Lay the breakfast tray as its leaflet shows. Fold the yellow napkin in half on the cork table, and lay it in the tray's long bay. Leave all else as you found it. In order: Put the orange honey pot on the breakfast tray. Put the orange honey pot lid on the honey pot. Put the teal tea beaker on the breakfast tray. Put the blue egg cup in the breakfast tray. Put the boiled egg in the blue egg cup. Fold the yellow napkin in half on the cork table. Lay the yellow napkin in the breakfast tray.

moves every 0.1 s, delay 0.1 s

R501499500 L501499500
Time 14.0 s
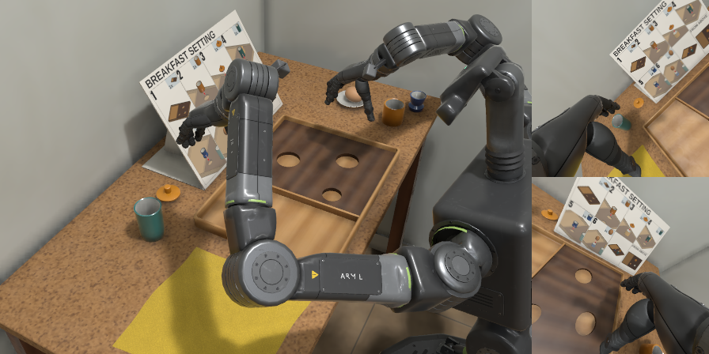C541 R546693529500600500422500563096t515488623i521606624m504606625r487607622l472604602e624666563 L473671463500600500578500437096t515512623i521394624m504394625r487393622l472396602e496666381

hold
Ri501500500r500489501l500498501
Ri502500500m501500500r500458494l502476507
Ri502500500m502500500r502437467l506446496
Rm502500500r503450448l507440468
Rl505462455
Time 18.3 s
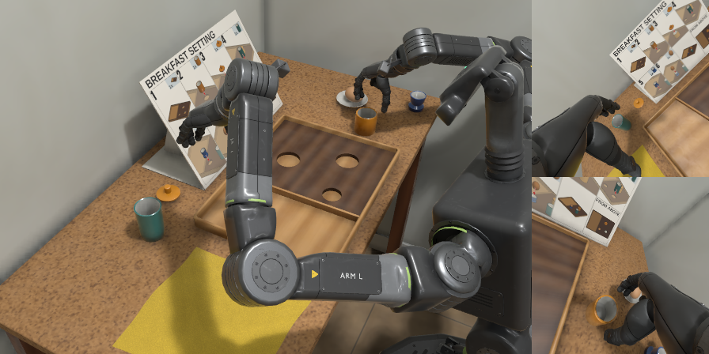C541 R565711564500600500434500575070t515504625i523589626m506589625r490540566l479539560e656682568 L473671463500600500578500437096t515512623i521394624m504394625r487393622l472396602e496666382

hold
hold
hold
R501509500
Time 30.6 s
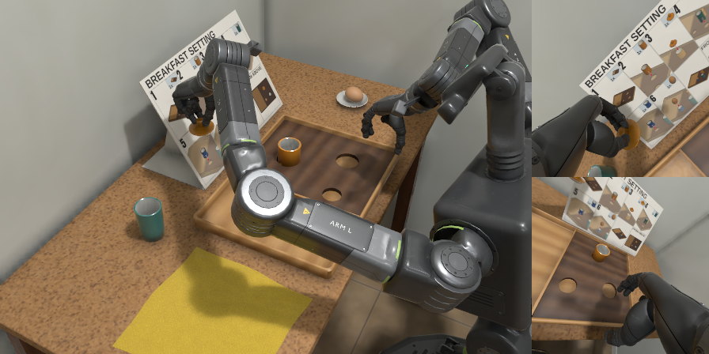C541 R563698505500600500434500575071t515504624i524589625m506589625r490540566l479539559e621647554 L463684508500600500578500438009t515465624i524443625m507440625r490459557l479460552e496666419

L554494521
L555494521500501500500t501487496r499499499l500499499e510489520
L555494521e512487520
L554495520
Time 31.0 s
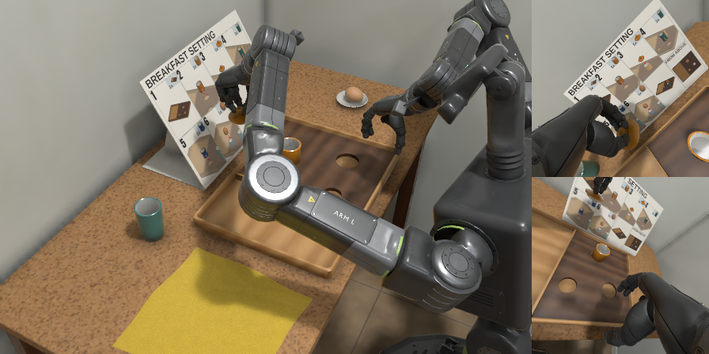C541 R563699506500600500434500575071t515504624i524589625m506589625r490540566l479539559e621647554 L485683517500600500578500437009t515465624i524443625m506440625r490458556l478459551e499663426

L553498520r500498499
L547503518
L540512515
L528523510
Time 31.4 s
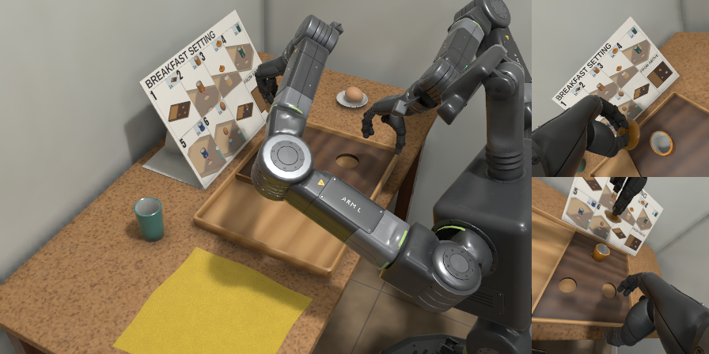C541 R563699506500600500434500575071t515504624i524589625m506589625r490540566l479539559e621647554 L505683525500600500578500437009t515465624i524443625m506440625r490457556l478458551e504660435

L517531506
L507536502e495516503
L502536500e493516498
L500531499
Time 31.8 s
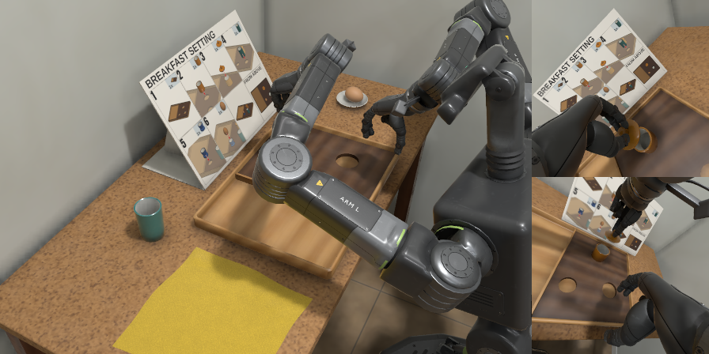C541 R563699506500600500434500575071t515504624i524589625m506589625r490540566l479539559e621647554 L511697527500600500578500437009t515465624i524443625m506440625r490457556l478458551e504665439

L501526498
L501514499
hold
L500499499
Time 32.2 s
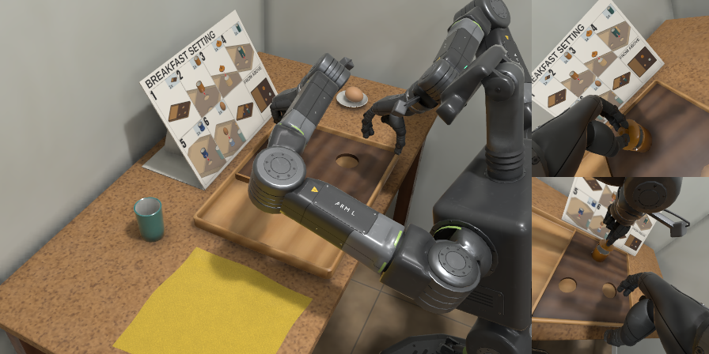C541 R563699506500600500434500575071t515504624i524589625m506589625r490540566l479539559e621648554 L511706527500600500578500437009t515465624i524443625m506440625r490457556l478458551e502670438

hold
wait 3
L499499498
hold
hold
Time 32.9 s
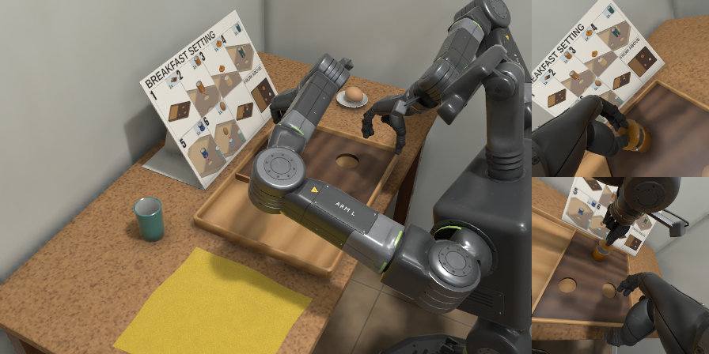C541 R563699506500600500434500575071t515504624i524589625m506589625r490540566l479539559e621648554 L511706527500600500578500437009t515465624i524443625m506440625r490457556l478458551e502670438

hold
L501505499i499504499m500509496
L501511499
L500515499
L500514498t500491497i499504499m500507497
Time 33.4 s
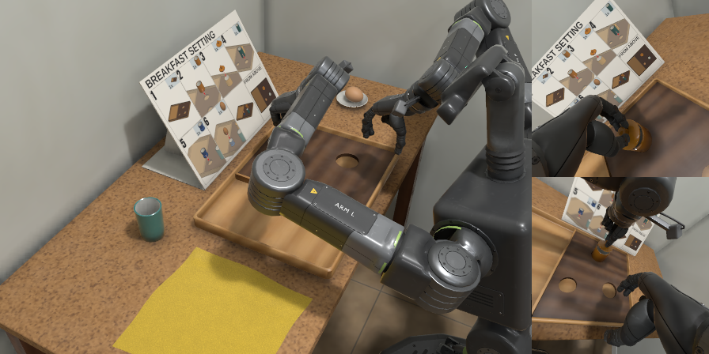C541 R563699506500600500434500575071t515504624i524589625m506589625r490540566l479539559e621648554 L511708527500600500578500437009t516465624i524443625m506440625r490457556l478458551e502671438

L501509498t500497499i500501499m500502499
Lt500501500i500499500m500499500
L501500499t500501500i500498500m500498500
Lt500501500i500498500m500498500
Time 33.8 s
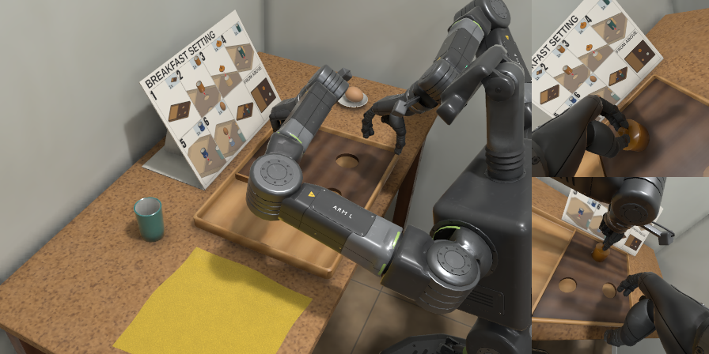C541 R563699506500600500434500575071t515504624i524589625m506589625r490540566l479539559e621648554 L511712527500600500578500437011t516466624i524442625m506439625r490457556l478458551e501673438

Lt500502500i500497500m500498500
Lt500506500i500493500m500495500r500501501l500501501
Lt500509500i500490500m500492500r500501502
Lm500494500r500502506l501502505
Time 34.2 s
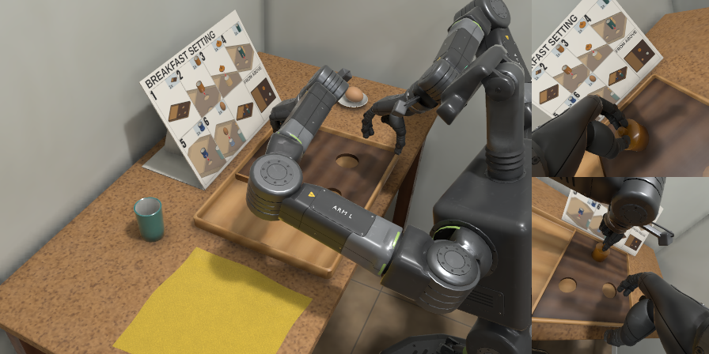C541 R563699506500600500434500575071t515504624i524589625m506589625r490540566l479539559e621648554 L511713527500600500578500437017t515469624i524438625m506436625r490457556l478459551e501674438

Lr500501504l501501504
Lr500501507
Li499499500r500501505l500500502
Lr500501503
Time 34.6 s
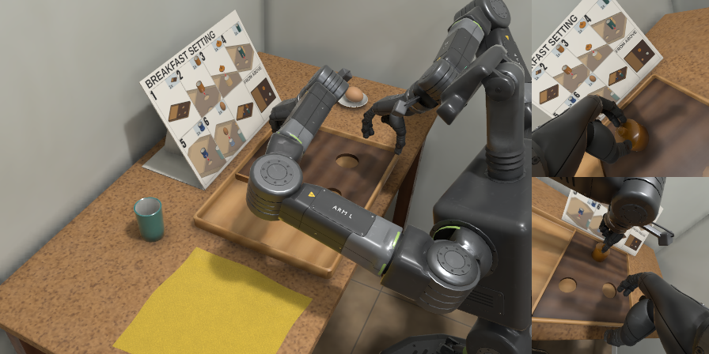C541 R563699506500600500434500575071t515504624i524589625m506589625r490540566l479539559e621648554 L511713527500600500578500437031t515476624i524431625m506430625r490459562l479460555e501674438

Lr500500502l500500502
hold
Ll500500502
hold
R502498501 L500497499
R508496509500499500500 L497486496l501500501
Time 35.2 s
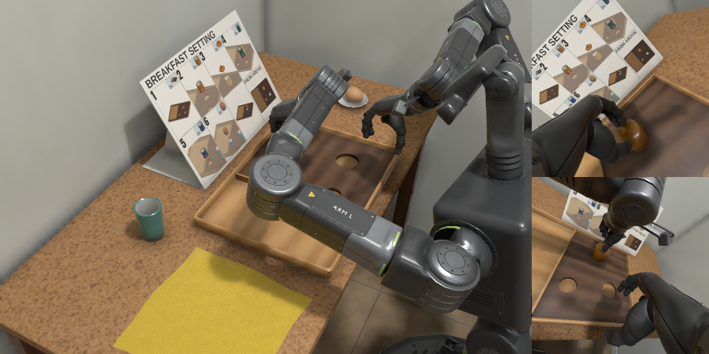C541 R563699506500600500434500575071t515504624i524589625m506589625r490540566l479539559e621648554 L511713527500600500578500437032t515477624i523430625m506430625r490460566l478460559e501674438

R516493518500498500500 L492475492t500504500i500497500m500496500
R525490528500497500500 L478475482t500509500i500491500m500491500e493488479
R530488534500496500500 L465484471t500514500i500486500m500486500
R531487537500496500500 L455493464t500515500i500485500m500485500
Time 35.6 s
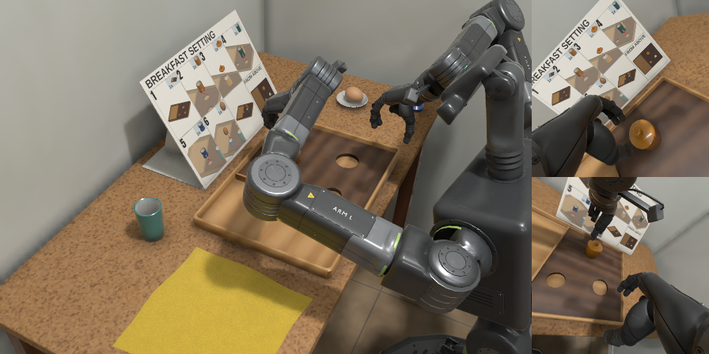C541 R570696515500600500432500573071t515504625i524589625m506589625r490540566l479539559e632651559 L505705522500600500578500437044t515482624i523424625m506424625r490460566l479461559e500670434

R531487537501496500500 L454497463t500511500
R531487537501496500500e558527503 L454499463
R532486537500496499500 L455499463
R532486538500496499500 L455499463
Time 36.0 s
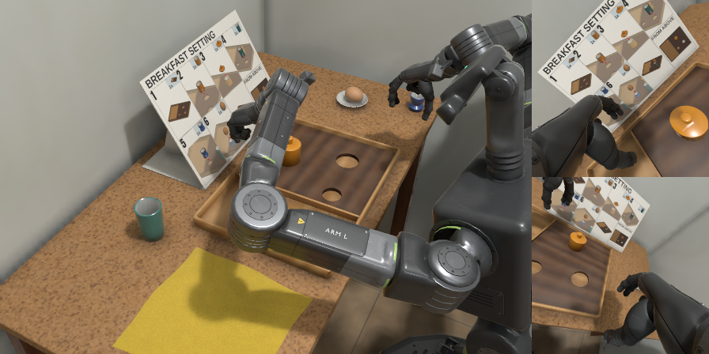C541 R583691530499600500428500569071t515504625i524589625m506589625r490540566l479539559e656663563 L486704508500600500578500437069t515495624i523411625m506411625r490460566l479461559e494673417

R531487537500496500500 L455499464e495506465
R530488536501496500500 L454499464e497504467
R528488532501496500500 L454499463e498506470
R522491525 L454499463e499507473
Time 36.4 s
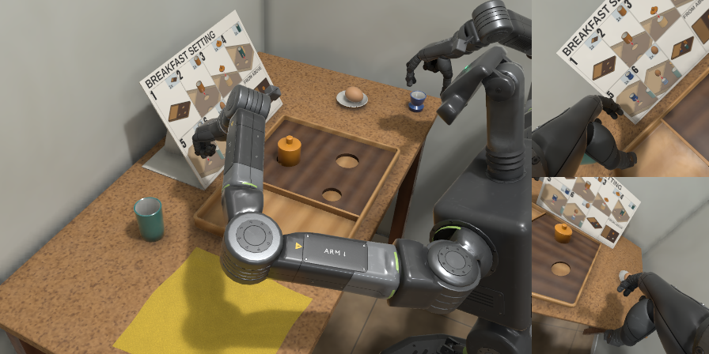C541 R595686546499600500424500565071t515504624i524589625m506589625r490540566l479539559e675675560 L468704493500600500578500437070t515496624i523411625m506411625r490460566l479461559e491675402

R515493517500498500500 L455499464e500506477
R508496509 L455499464e501505479
L456499464e501504483
L458500465
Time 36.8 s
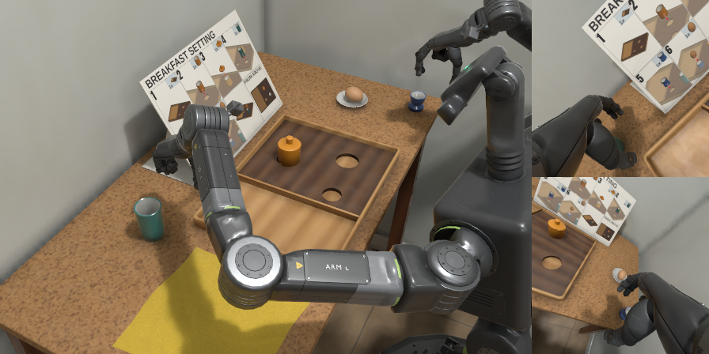C541 R601684552499600499422500563071t515504625i524589625m506589625r490540566l479539559e682680558 L449704479500600500578500437070t515496624i523411625m506411625r490460566l479461559e491678392

L462501469
L472505477
L482508485
L492506493
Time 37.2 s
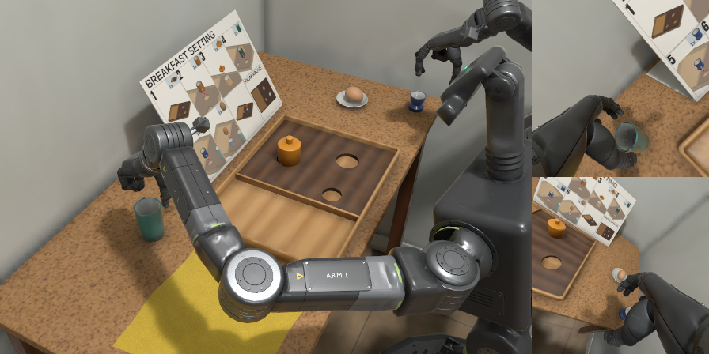C541 R601684552499600500422500563071t515504625i524589625m506589625r490540566l479539559e682680558 L435706467500600500578500437070t515496624i523411625m506411625r490460566l479461559e492680387

hold
hold
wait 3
R500499499 L502499500
hold
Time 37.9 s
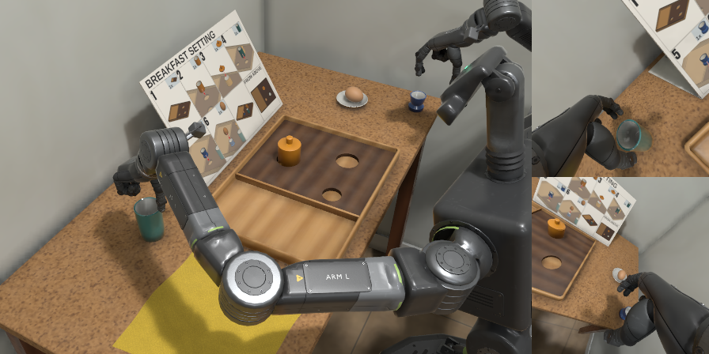C541 R601684552499600500422500563071t515504625i524589625m506589625r490540566l479539559e682680558 L433707466500600500578500437070t515496624i523411625m506411625r490460566l479461559e492681386

hold
hold
L500509499
L499519498t500496500i500504500m500503500
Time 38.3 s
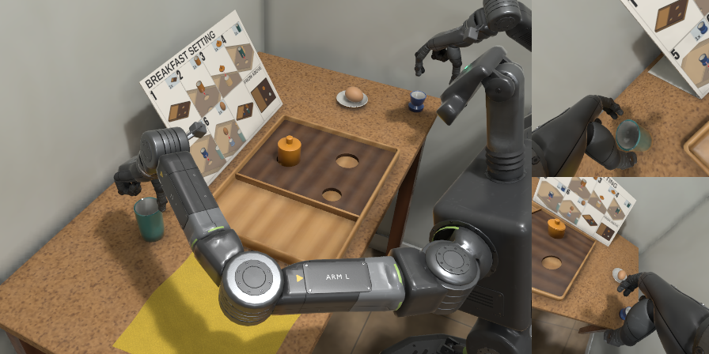C541 R601684552499600500422500563071t515504624i524589625m506589625r490540566l479539559e682680558 L434707467500600500578500437070t515496624i523411625m506411625r490460566l479461559e492681386

R500499499 L499525498t500494500i500506500m500505500
L499521499t500494500i500506500m500505500
L501513500t500495500i500506500m500505500
Lt500495500i500505500m500505500
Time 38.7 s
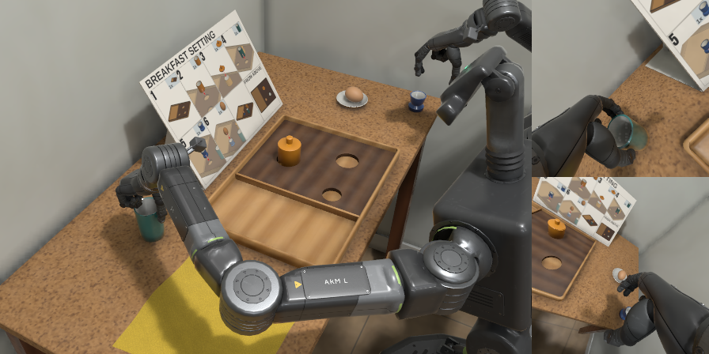C541 R600684552499600500422500563071t515504625i524589625m506589625r490540566l479539559e682680558 L433716466500600500578500437059t515490624i523417625m506416625r490460566l479461559e491685385

Lt500496500i501500500m500505500
Lt499500500i501500500m500501500
Lt500494500i500503500m500502500r500500499l500500499
Lt501487499i499507500m500506499r500500497l500500497
Lt501482498i499509499m500509498
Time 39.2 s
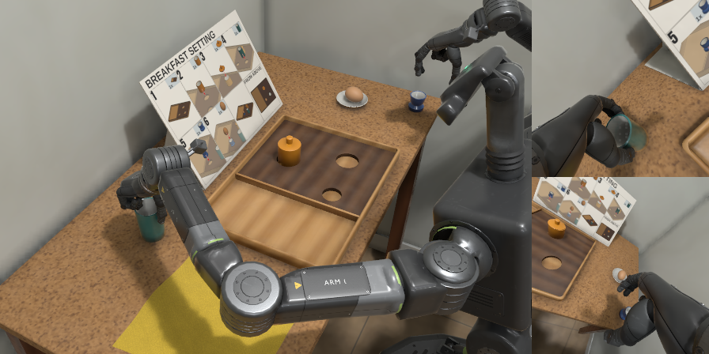C541 R600684552499600500422500563071t515504625i524589625m506589625r490540566l479539559e682680558 L433717466500600500578500437054t515488624i524420625m506418626r490460566l479460559e491685385

L500497499r500500497l501500497
L500485499t501482497i499510499m500510498r500500497l501499498e500491503
L501469500i499509499r500500497l501499498
L507455503r500500497l500500498
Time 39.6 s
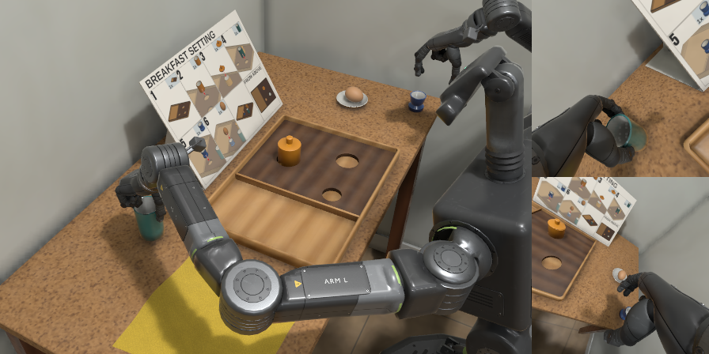C541 R600684552500600500422500563071t515504624i524589625m506589625r490540566l479539559e682680558 L433714466500600500578500437052t515486624i524421625m506419625r490460562l479460555e491684385

L514451507r500500497l500500498
L527461513
L540474520r500499497l500499498
L548488524e501489506
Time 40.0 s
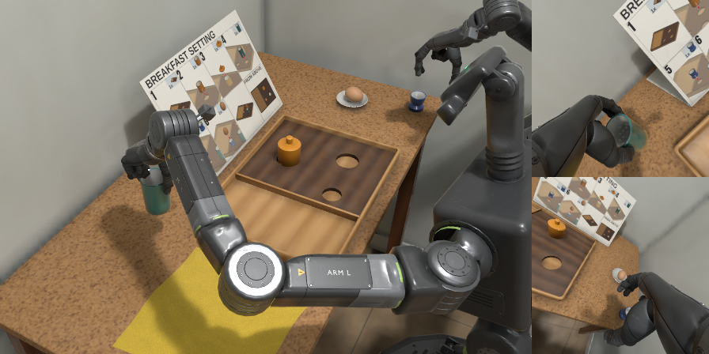C541 R600684552499600500422500563071t515504625i524589625m506589625r490540566l479539559e682679558 L441697470500600500578500437052t516486624i524421625m506419625r490460559l479460553e492677388

L550494525
L550498524r499499499l500499499
L550499524
L550499525
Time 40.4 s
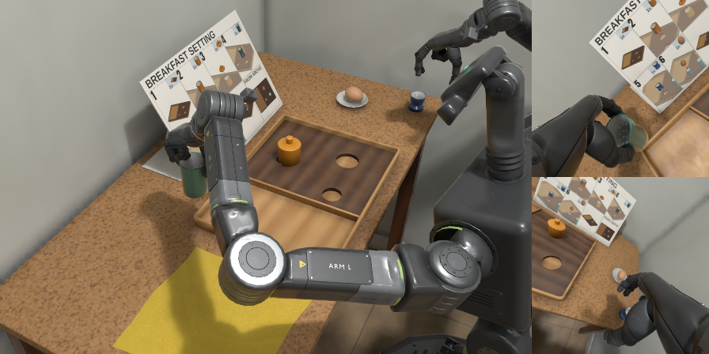C541 R600684552499600500422500563071t515504625i524589625m506589625r490540566l479539559e682679558 L461696480499600500578500437052t516486624i524421625m506419625r490458556l478458551e492674391

L550498525r500498499e501490520
L550498525
L550498524
L550499525
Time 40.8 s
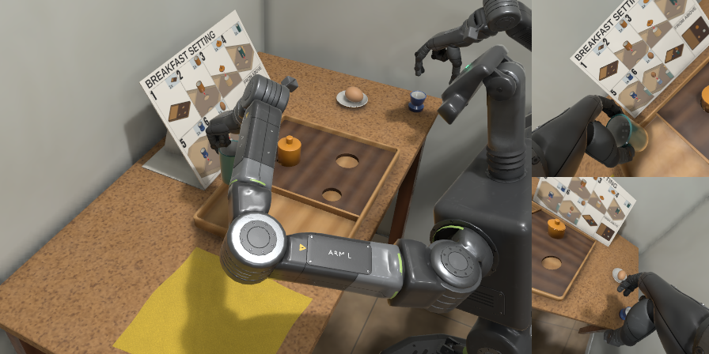C541 R601684552499600500422500563071t515504624i524589625m506589625r490540566l479539559e682679558 L481695491499600500578501437052t516486624i524421625m506419625r490457556l478458551e492671398

L549499524
L549499524e507489535
L549498524e510486536
L549498524
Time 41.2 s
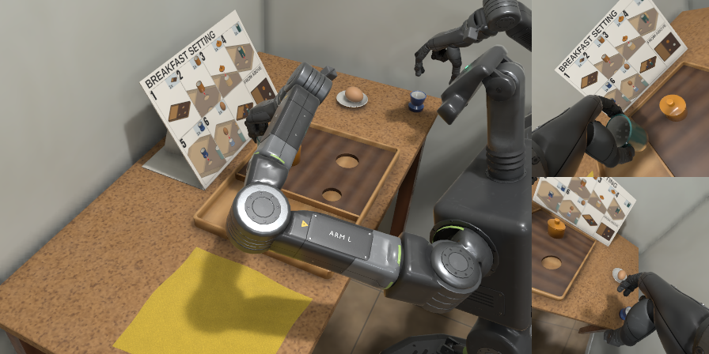C541 R601684552500600500422500563071t515504624i524589625m506589625r490540566l479539559e682679558 L501696502500600500578500437052t516486624i524421625m506419625r490457556l478458551e494667411

L550498524
L550499524
L549498524
L550499524e524488541
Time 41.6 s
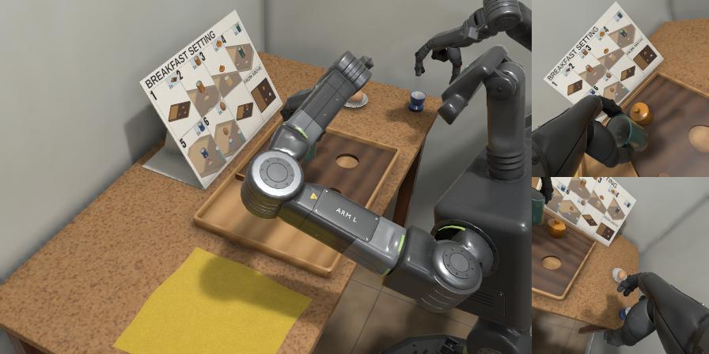C541 R601684552499600500422500563071t515504625i524589625m506589625r490540566l479539559e682679558 L522696512500600500578500437052t516486624i524421625m506419625r490457556l478458551e499663427

L549499524
L546502522
L541507519
L531516514
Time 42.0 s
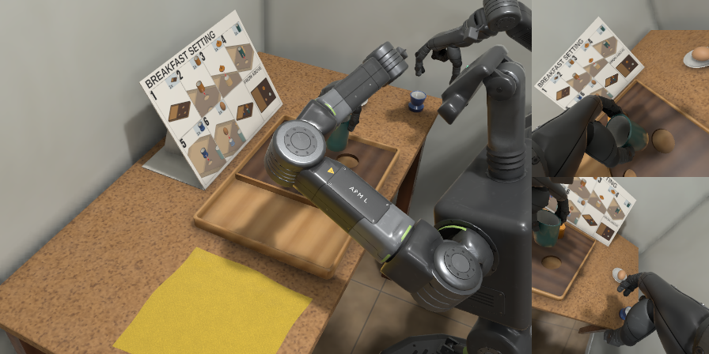C541 R601684552499600500422500563071t515504625i524589625m506589625r490540566l479539559e682679558 L541696522500600500578500437052t516486624i524421625m506419625r490457556l478458551e510659443

L520523509
L509525504t500482497
L503523500e500509505
L500513498
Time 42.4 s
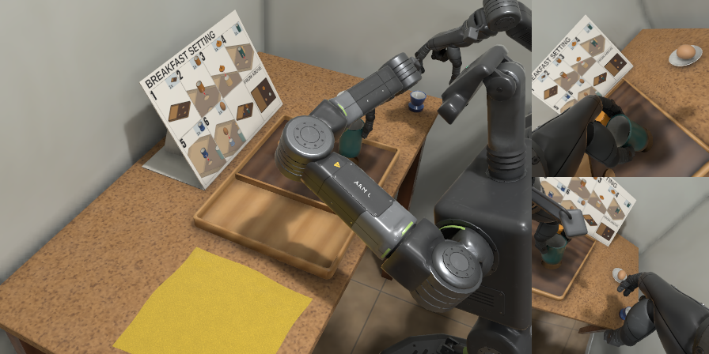C541 R601684552499600500422500563071t515504625i524589625m506589625r490540566l479539559e682679558 L548706526500600500578500437052t515486624i524421625m506419625r490457556l478458551e514663451

hold
hold
hold
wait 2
L499499498
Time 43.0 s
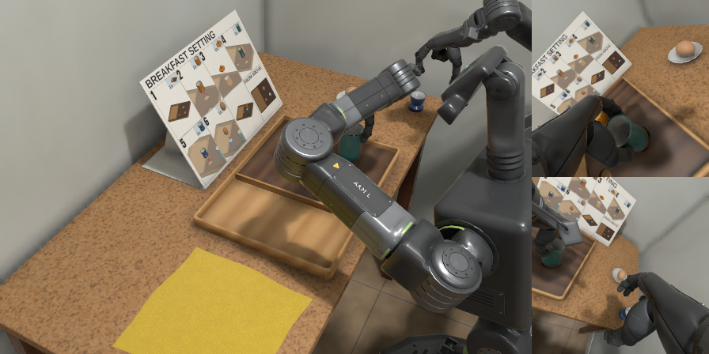C541 R601684552499600500422500563071t515504624i524589625m506589625r490540566l479539559e682679558 L548709526500600500578500437052t515486624i524421625m506419625r490457556l478458551e514664451

hold
hold
hold
L500504499
L500510499
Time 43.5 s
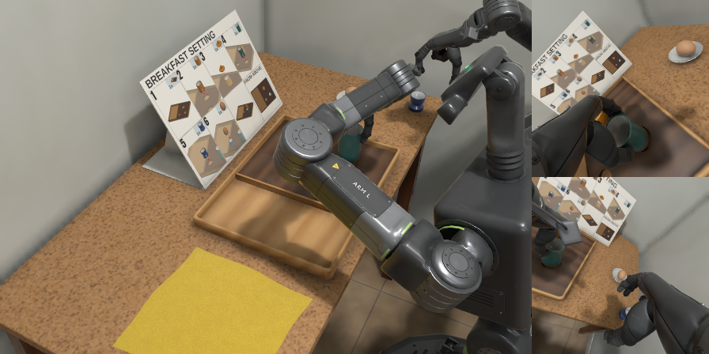C541 R601684552499600500422500563071t515504624i524589625m506589625r490540566l479539559e682679558 L548709526500600500578500437052t515486624i524421625m506419625r490457556l478458551e513664451

L501514498
L501513498t500487499i500507500m500507499
L500508499t500495500i500502500m500502500
Lt500501500i500499500m500499500
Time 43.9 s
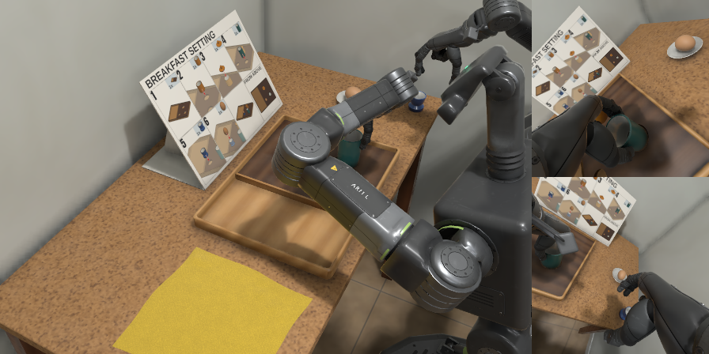C541 R601684552499600500422500563071t515504625i524589625m506589625r490540566l479539559e682679558 L548714526500600500578500437052t515486624i524421625m506419625r490457556l478458551e513667452

Lt500501500m500499500
Lt500501500i500498500m500498500
Lt500502500i500498500m500498500
Lt500506500i500494500m500495500r500501501l500501501
Lt500507500i499493500m500494500r500501502
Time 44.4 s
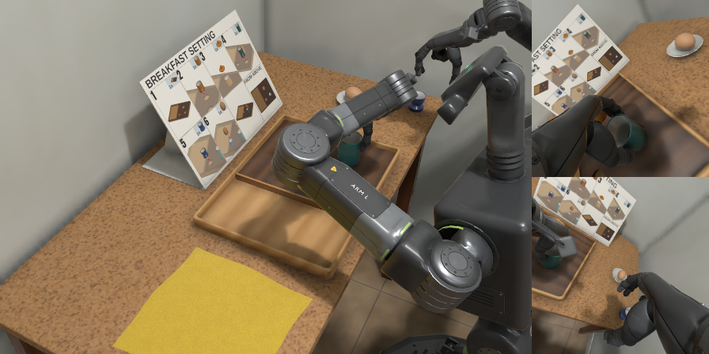C541 R601684552499600500422500563071t515504625i524589625m506589625r490540566l479539559e682679558 L548715526500600500578500437058t515490624i524418625m507416626r490457556l478458551e513667452

Lr500502506l501502505
Lr500501504l500501503
Li500499500r500501506l501501506
Lr500501505
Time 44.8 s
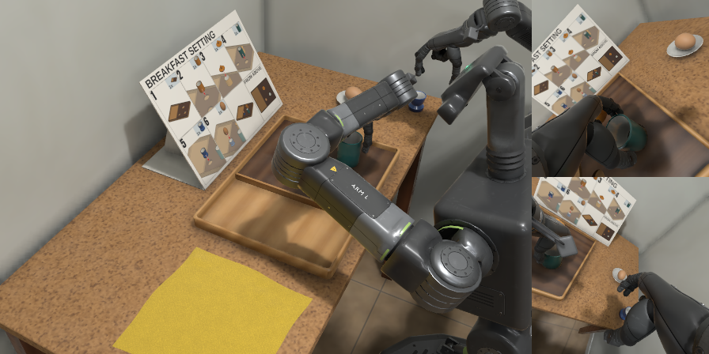C541 R601684552499600500422500563071t515504624i524589625m506589625r490540566l479539559e682679558 L548715526500600500578500437070t515496624i524411625m507411625r490459561l478460555e513667452

Ll501501504
hold
Lr500500501
R500498498 L501498498
R501493498501500500500e499497500 L501492498e501504502
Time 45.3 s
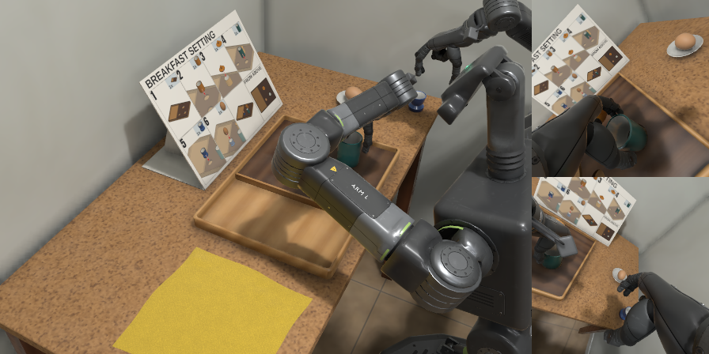C541 R601684552499600500422500563071t515504624i524589625m506589625r490540566l479539559e682679558 L548715526500600500578500437070t515496624i524411625m507411625r490460566l479461559e513667452

R502484497e499491500 L501483498501500501500e502506502
R502475497e496486501 L501475498e504506502
R502474497e495484501 L502475497e506502501
R501478498e498485500 L501479498e507499500
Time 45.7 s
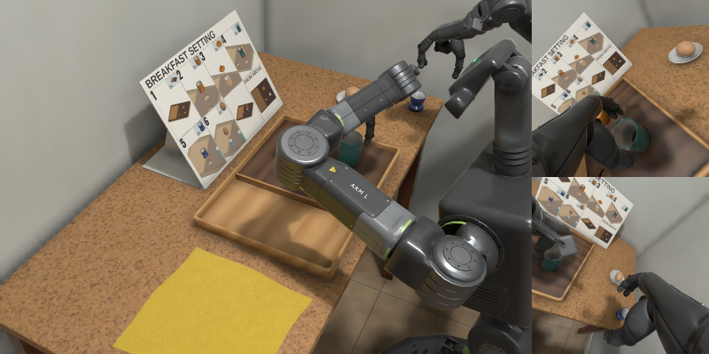C541 R601677552499600500422499563071t515504624i524589625m506589625r490540566l479539559e681676558 L548707526499600501578501437070t515496624i524411625m507411625r490460566l479461560e513668452

R500480499501500500500e500484498 L500481499e507495498
R500479499e501482498 L500480499e508493498
R500479499e500482498 L500479499e508493498
R499480499e500482498 L500480499e508493498
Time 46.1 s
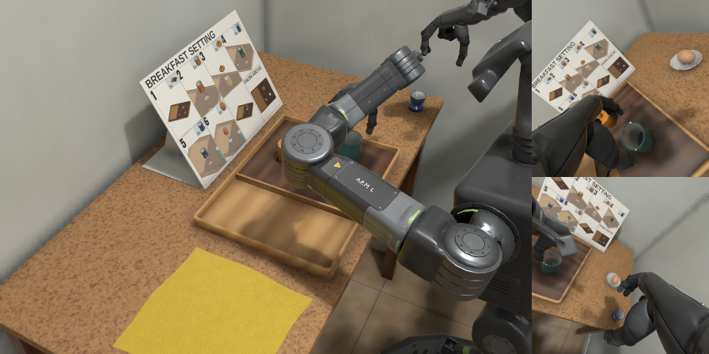C541 R602668552499600501422499563071t515504625i524589625m506589625r490540566l479539559e680669558 L549699526499600501578501437070t515496624i524411625m507411625r490460566l479461560e516667451

R499481499e500483498 L499481499e508495498
R499480499e499484499 L499481499e509497499
R499481499499500500500e498485499 L499483499e510501500
R498487500e500488498 L499489499500500499500e511505500
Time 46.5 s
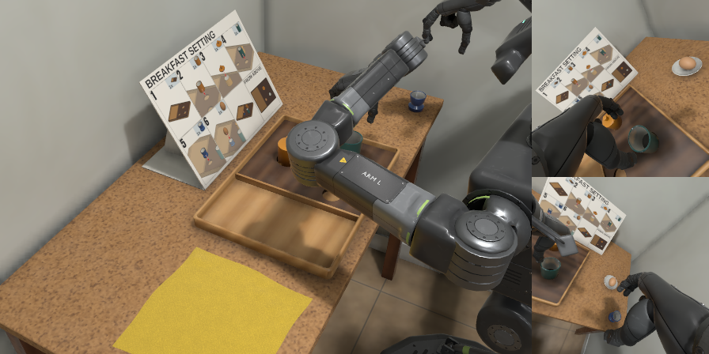C541 R601661552499600501422499563071t515504625i524589625m506589625r490540566l479539559e679661558 L548691526499600501578501437070t515496624i524411625m507411625r490460566l479461560e519664450

R498495500500500499500e499496499 L499496500e509511501
R499500499e499501500 L500500499500500500500e506510503
L500501499
hold
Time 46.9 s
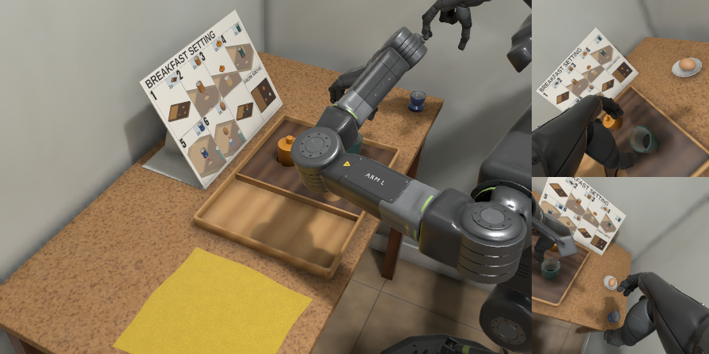C541 R601659552500600500422500563071t515504625i524589625m506589625r490540566l479539559e678659557 L548690526500600500578500437070t515496624i524411625m507411625r490460566l479461560e522668450

L500497498500500500500
R501500499500501500500t500503500i500497500m500497500 L499497496
R501511507500504500500t500504500i500495500m500495500 L490493490e490487490
R502524517500507500500t500504500m500495500 L479488483e480475479
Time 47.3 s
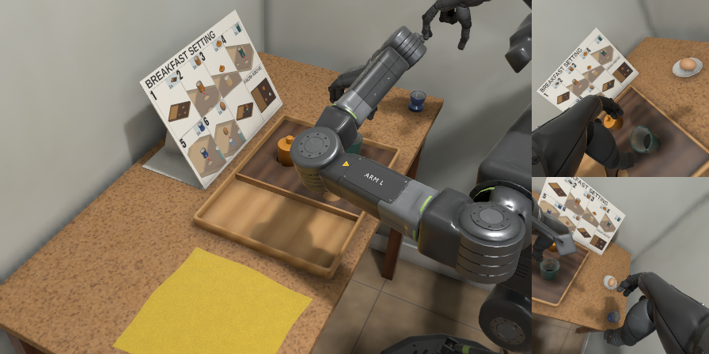C541 R601660553500600500423500563068t515505625i524588625m506588625r490540566l479539559e678659557 L548690525500600500578500437070t515496624i524411625m507411625r490460566l479461560e522668450

R502536524500510500500t500504500i500497500 L470484476e474465469
R503542528500512500500 L465482471e473462461
R503544530500512501500t500509500i499495500m500496499r500500498l500501498 L462480469e476468458
R504545531501513501500t500501500i500499500m500499500r499500500l500501500 L462479468e479482459
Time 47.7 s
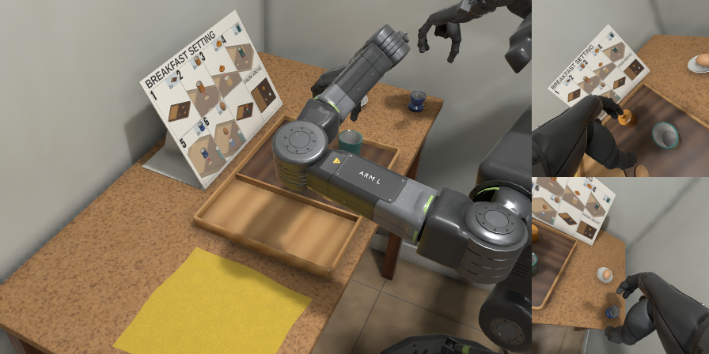C541 R601675564500600499433501574059t515510625i524584625m506584625r490540566l479539559e687662554 L535684516500600500578500437071t515496624i524411625m507411625r490460566l479461560e512656438

R504546532501513500500r500500501l500500501 L462480468e483492463
R503546532501513500500i500502500 L462481469e485496464
R502545532500513500500 L461480470e488495465
R503545530500513500500 L463481470e490495465
